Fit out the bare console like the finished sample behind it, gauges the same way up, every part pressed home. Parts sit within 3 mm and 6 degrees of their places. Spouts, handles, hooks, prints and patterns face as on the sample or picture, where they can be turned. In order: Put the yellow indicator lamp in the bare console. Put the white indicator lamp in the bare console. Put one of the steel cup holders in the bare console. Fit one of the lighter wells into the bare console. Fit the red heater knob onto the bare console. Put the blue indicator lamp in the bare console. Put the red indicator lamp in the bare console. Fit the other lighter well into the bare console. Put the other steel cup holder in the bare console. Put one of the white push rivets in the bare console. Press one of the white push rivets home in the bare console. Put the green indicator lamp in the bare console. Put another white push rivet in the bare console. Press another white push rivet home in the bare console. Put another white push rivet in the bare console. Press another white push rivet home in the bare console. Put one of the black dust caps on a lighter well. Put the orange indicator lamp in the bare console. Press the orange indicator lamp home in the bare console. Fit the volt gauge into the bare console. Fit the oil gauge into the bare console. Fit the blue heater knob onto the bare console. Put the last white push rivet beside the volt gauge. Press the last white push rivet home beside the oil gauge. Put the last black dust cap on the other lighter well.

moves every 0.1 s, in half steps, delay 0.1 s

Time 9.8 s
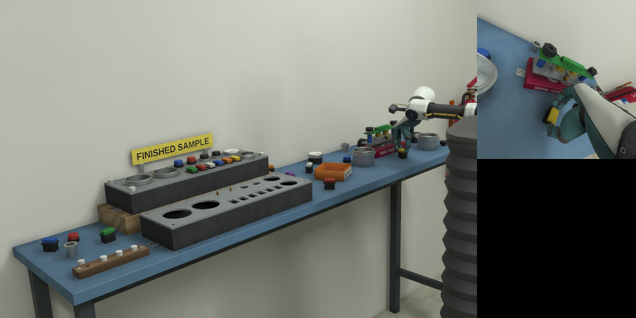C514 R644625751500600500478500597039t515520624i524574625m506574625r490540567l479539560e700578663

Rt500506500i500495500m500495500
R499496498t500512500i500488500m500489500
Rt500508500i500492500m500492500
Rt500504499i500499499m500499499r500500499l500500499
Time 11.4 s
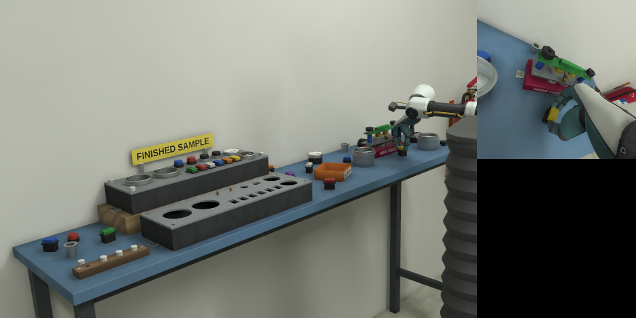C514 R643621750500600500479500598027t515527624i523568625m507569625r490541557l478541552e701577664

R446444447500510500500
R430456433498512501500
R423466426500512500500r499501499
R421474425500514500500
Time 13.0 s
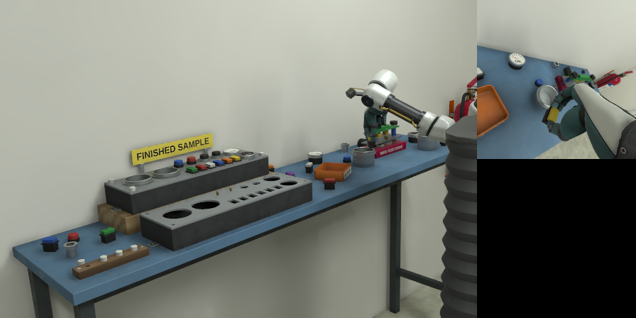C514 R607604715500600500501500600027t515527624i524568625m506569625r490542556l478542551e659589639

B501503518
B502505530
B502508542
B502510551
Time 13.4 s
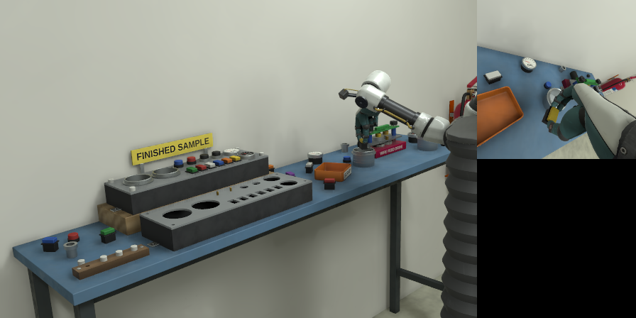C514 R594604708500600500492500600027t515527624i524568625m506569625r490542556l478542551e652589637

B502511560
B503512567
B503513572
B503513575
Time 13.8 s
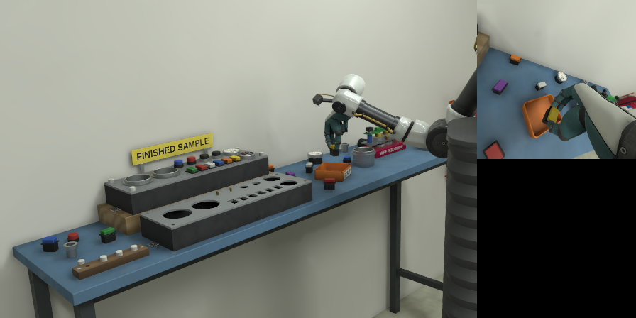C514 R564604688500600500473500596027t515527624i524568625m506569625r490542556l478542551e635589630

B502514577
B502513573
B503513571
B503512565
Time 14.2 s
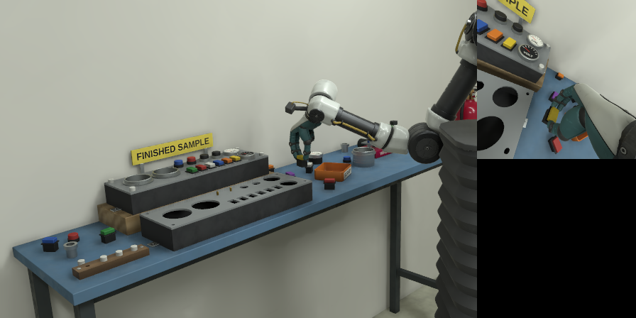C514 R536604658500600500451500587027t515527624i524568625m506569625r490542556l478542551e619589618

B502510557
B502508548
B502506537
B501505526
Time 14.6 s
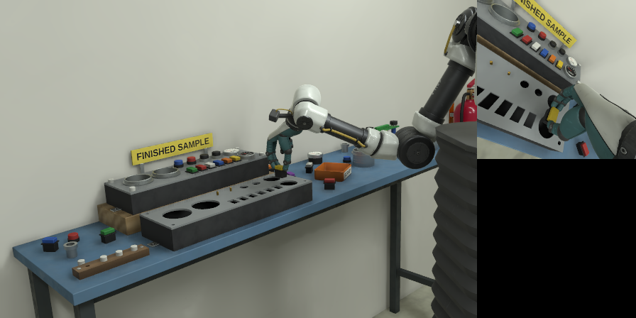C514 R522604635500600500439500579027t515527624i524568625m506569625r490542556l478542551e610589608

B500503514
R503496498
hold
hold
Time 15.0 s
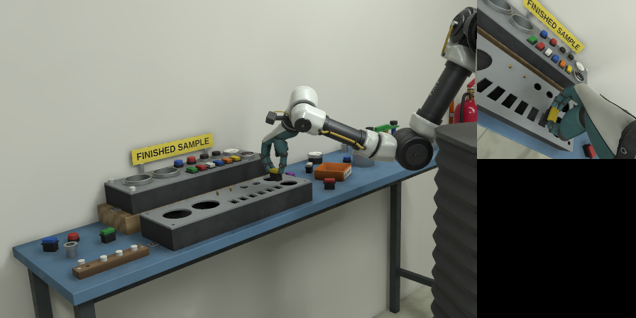C514 R520604631500600500437500577027t515527624i524568625m506569625r490542556l478542551e608589607

hold
hold
hold
hold
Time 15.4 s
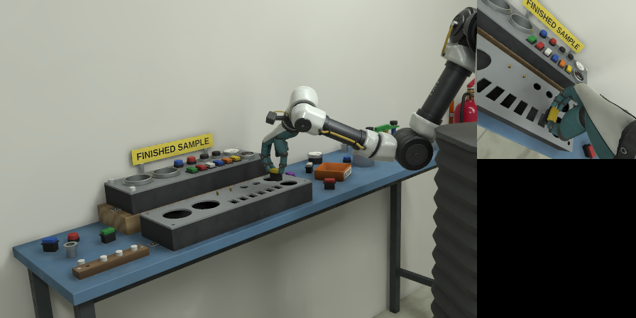C514 R520604631500600500437500577027t515527624i524568625m506569625r490542556l478542551e608589606

hold
R502504496
R504512495
R506514494
R504512495
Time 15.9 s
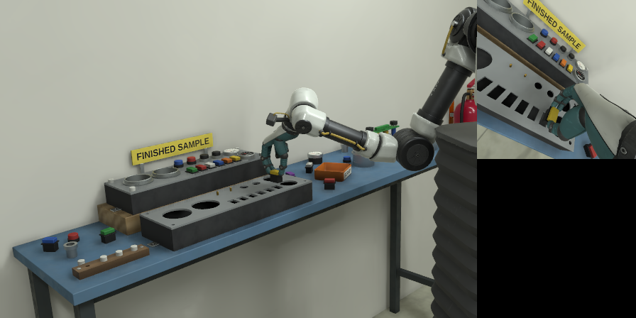C514 R520607631500600500437500577027t515527624i524568625m506569625r490542556l478542551e610590606

hold
hold
R502496499
hold
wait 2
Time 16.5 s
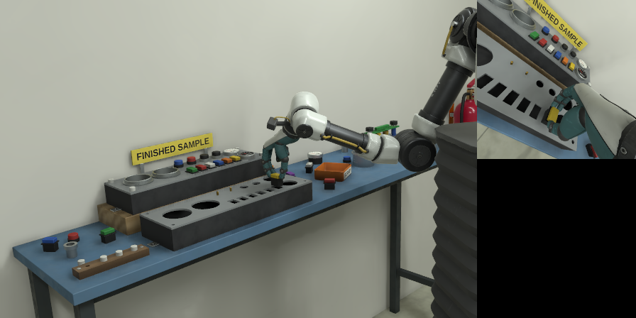C514 R520608631500600500437500577027t515527624i524568625m506569625r490542556l478542551e610590606

R502502499500496500500
R501506502500494500500
R503512501
R502518499
R501520497
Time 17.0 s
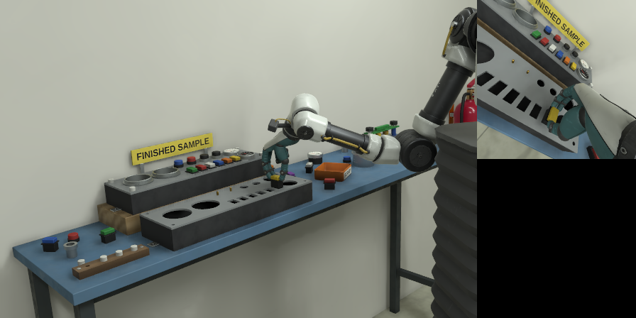C514 R520611631500600500435500576027t515527624i524568625m506569625r490542556l478542551e612591607

R502516496
R503508498
R502500499
hold
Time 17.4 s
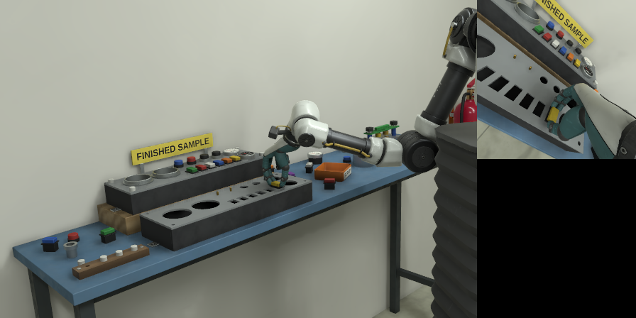C514 R520614631500600500435500576027t515527624i524568625m506569625r490542556l478542551e613591606

hold
R503502498500498500500t502524493i499488497m500487495
R503508498t504537484i498481494m499481491
R502514496t505541481i497479493m499479490
R504522495t506542480i497478493m499477490
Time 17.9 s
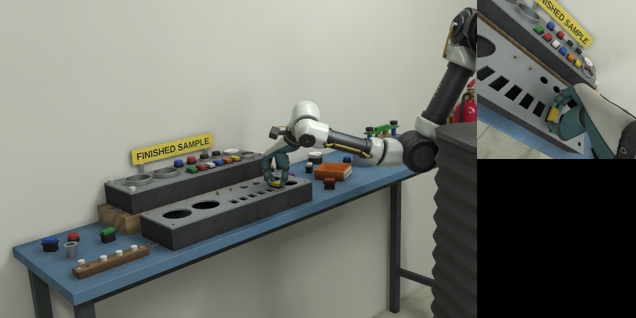C514 R520615631499600500434499575026t515527624i524567625m506568625r490542556l478542551e613591606

R505526497t506542480
R505530497t506543479i498478492m500479491
hold
hold
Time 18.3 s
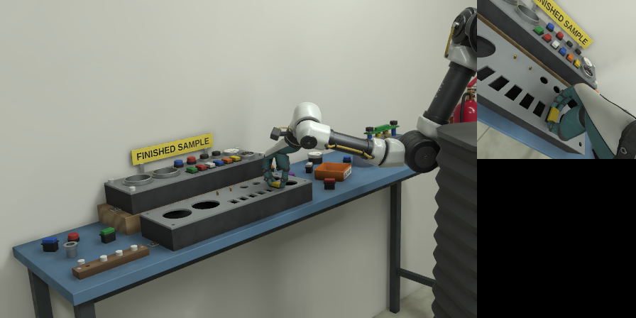C514 R520615631498600501434498575026t515527624i524567625m506568625r490542556l478542551e613591607

R502520496t505542480i497479492
R501510497
R501502497t505541481i497479493m499480492
R501498497t503532487i498484495m499485494
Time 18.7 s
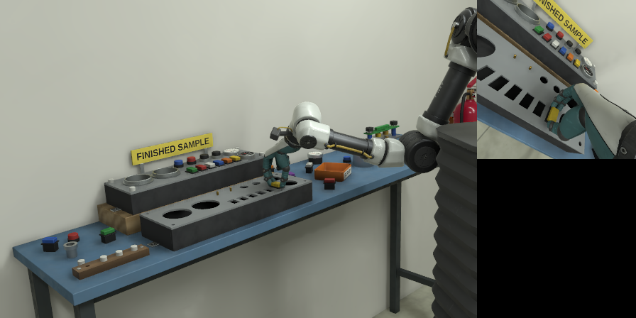C514 R520615631499600501434499575026t515527624i524567625m506568625r490542556l478542551e613591607

R501496497t501511497i499495499m500495498
R501494497t500499500i500501500m500501500
Rt500497500i500503500m500503500
Rt500496500i500505500m500505500
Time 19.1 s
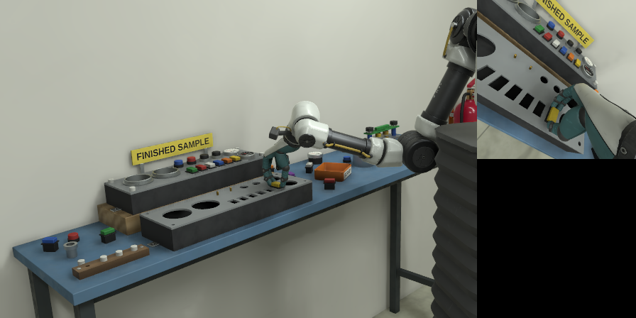C514 R520615631500600500434500575029t515525624i524569625m506569625r490542556l478542551e613591606

Rt500494500i500506500m500506500r500499502l501498503
Rt500496500i500502500m500502500r500498506l500499503
R502494499t500498500r500500505l501498505
R502482499t500501500r500499503l500499503
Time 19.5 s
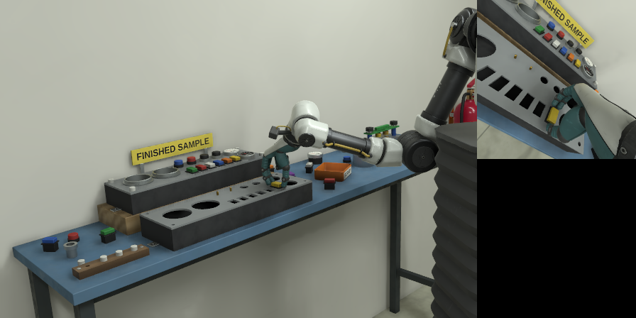C514 R520614631500600500434500575039t515520624i524574625m506574625r490541560l478541554e612591607

R503466501r500500502
R507456510500504500500r500500502l500500502
R512454526500510500500t500499500i500502500m500501500r500500502
R524464556500520500500r500500502
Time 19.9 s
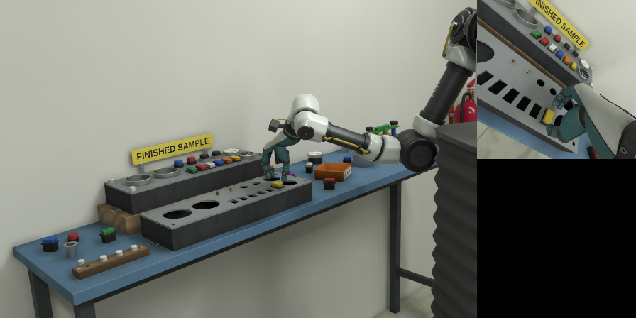C514 R521607633500600500436500577037t515521624i524573625m506573625r490541563l478540557e610590609

R534482583500528500500r500500502l501500502
R540496598500532500500r500500502
R541502600500534500500
R541506597500534500500r500499501
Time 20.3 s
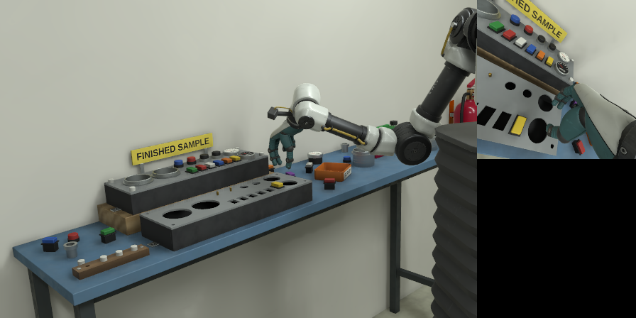C514 R528605652500600499453500588040t515520624i524575625m506574625r490541565l479540559e614587627

R542508599502534499500
R541508600502534499500
R540508598500534500500l500499500
R540508598500534500500
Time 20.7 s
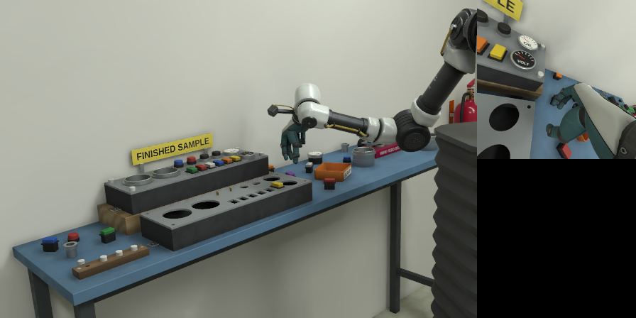C514 R536607674500600499478501598040t515520624i524575625m506574625r490540566l479540559e620581645

R540508598502534499500
R541508600502534499500
R540508598501534502500
R539512597501532502500
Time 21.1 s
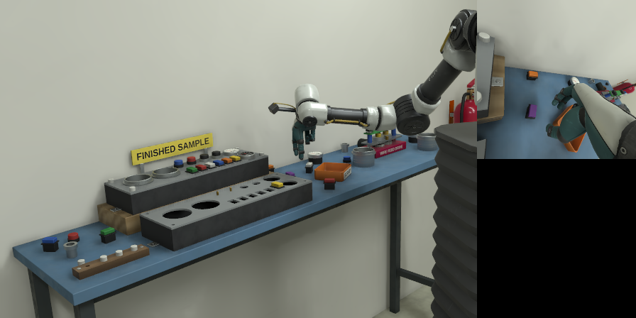C514 R545610696500600499504501600040t515520624i524575625m506574625r490540566l478539559e624572658

R538516592502532499500
R532522579502528499500
R525524560502522499500
R515522533500512500500
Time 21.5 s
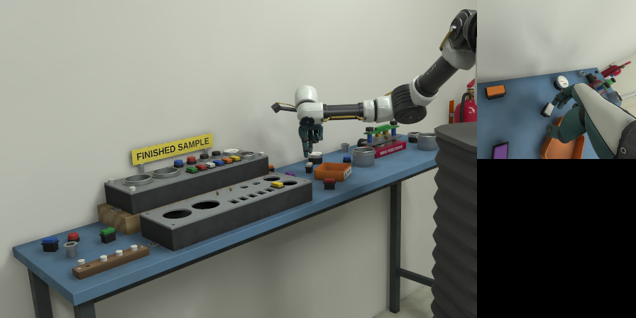C514 R552615716500600500526500596040t515520624i524575625m506574625r490540566l478539559e621567661

R508518512500504500500
R504508502
hold
hold
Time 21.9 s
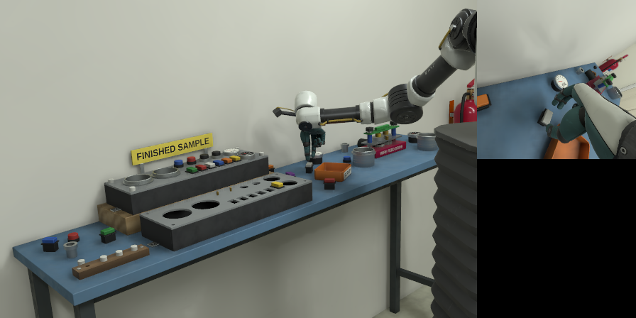C514 R554619720500600499530501595040t515520624i524575625m506574625r490540566l478539559e620568660

hold
R501504497
R499512498
R499518498
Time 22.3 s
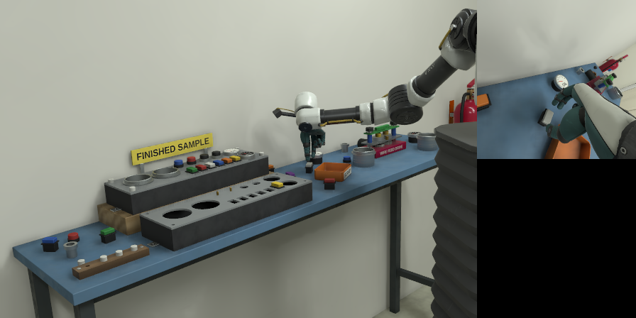C514 R554620720500600500530500595040t515520624i524575625m506574625r490540566l478539559e619568659

R500522496
R500518496501502502500
R503508498
R503502498
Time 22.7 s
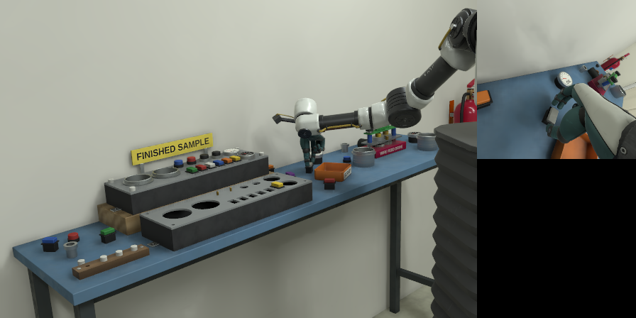C514 R553625720500600500531500595040t515520624i524575625m506574625r490540566l478539559e618570657

hold
hold
R501496497t500505500i500494500m500495500
Rt500511500i500488500m500489500
Rt500511500m500489500
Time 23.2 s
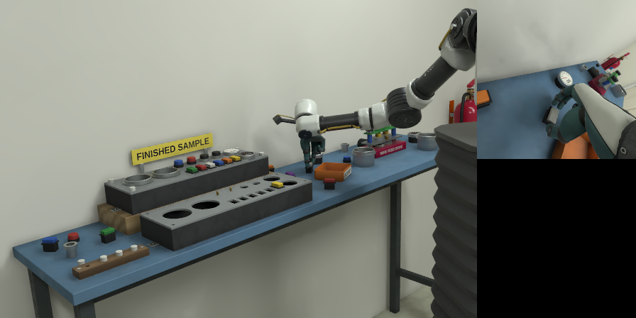C514 R553625719500600500531500595035t515522624i524572625m506572625r490540566l478539559e618570657

Rt500504499i499498499m500499499r500500499
Rt501513497i499497498m500498498r500500497l501501498
Rt502521493i498494497m499494496
Ri499491498m499492497r500500497l501501497
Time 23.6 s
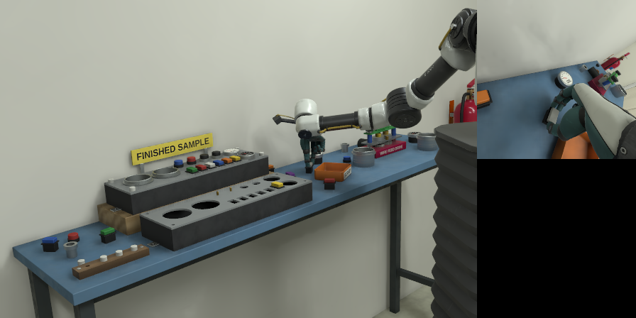C514 R553625719500600500531500595028t515526624i524569625m507569625r490540564l479539558e618570657

Rt502519494i499489497m499489496r500500497
Rt502518495i499488497l500500498
Rr500500497l500500498
Rl500500498
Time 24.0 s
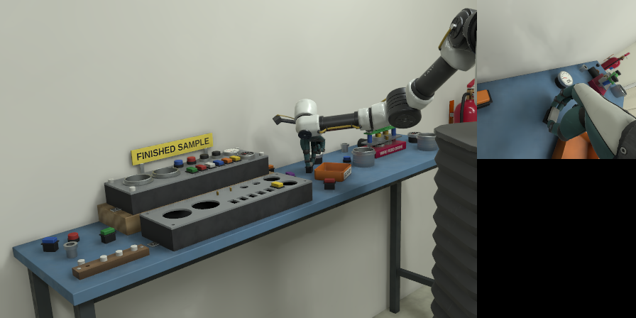C514 R553625719500600500531500595027t515527624i524569625m506569625r490540561l479540556e618570657

R502494499m500489497r500501497l500501498
R501482497
R500464493500498500500m500490497r500501498l500501498
R492444477500494500500
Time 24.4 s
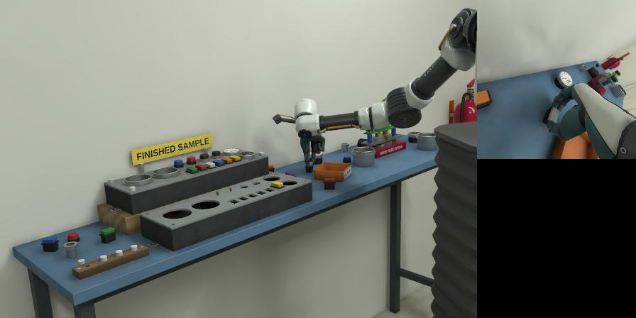C514 R553623719500600500531500595027t515526624i523568625m506569625r490541558l478541553e619569658

R480432458500488500500t502520494r500501498l500501498
R469444434500482500500
R460464416500478500500
R452476404499474498500r499501499
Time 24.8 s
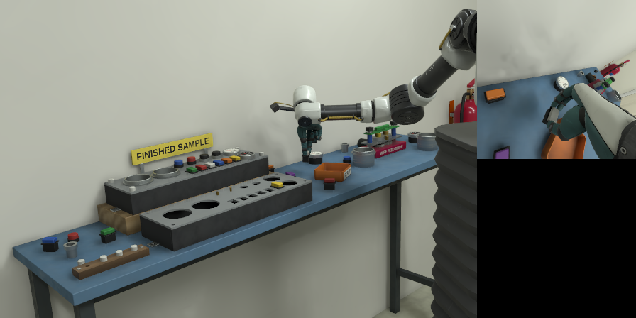C514 R548611709500600500520500598027t515526624i524568625m506569625r490541557l478542551e621570658

R451482403499472498500
R453486402500472500500
R454486406500474500500
R452486404500474500500
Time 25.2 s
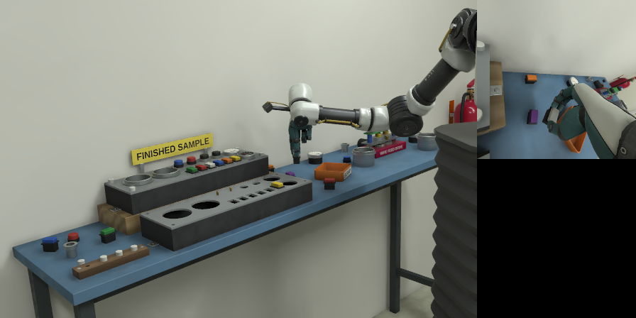C514 R537608687500600500499500600027t515526624i524568625m506569625r489542556l478542551e615578645

R452484404500474500500
R455484405500472500500
R453484402498472501500
R452486404498474501500
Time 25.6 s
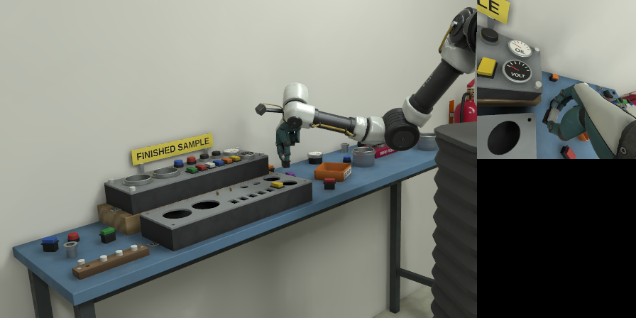C514 R527605666501600500479500598027t515526624i524568625m506569625r489542556l478542551e607583629

R454486406500474500500
R455484405501472502500
R455484405501474502500
R455486405500474500500
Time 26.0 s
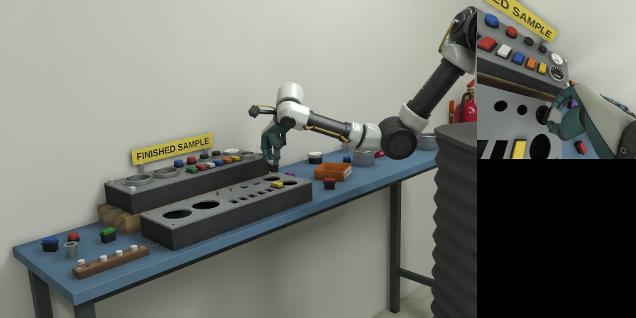C514 R516602645500600500459500591027t515526624i524568625m506569625r489542556l478542551e600584611

R455488405498474501500
R455494405498474501500
R459502410500474500500
R466516425500478500500
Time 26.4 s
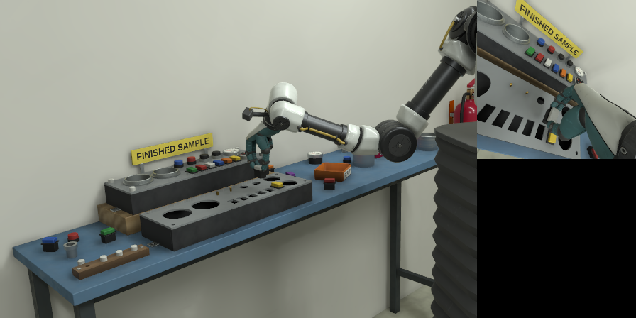C514 R506601624500600500442500581027t515526624i524568625m506569625r489542556l478542551e595581597

R476526444498484501500
R488526470
R498520489i499490498m499489496r500501500
R501510497501500502500
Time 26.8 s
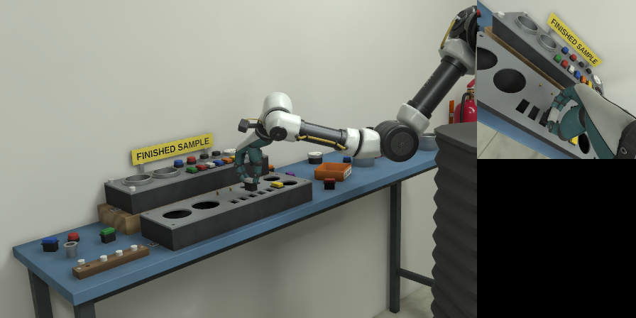C514 R501607614501600500434501575027t515526624i524568625m506569625r489542556l478542551e595580592

hold
R503496498
hold
hold
R502500499502498496500
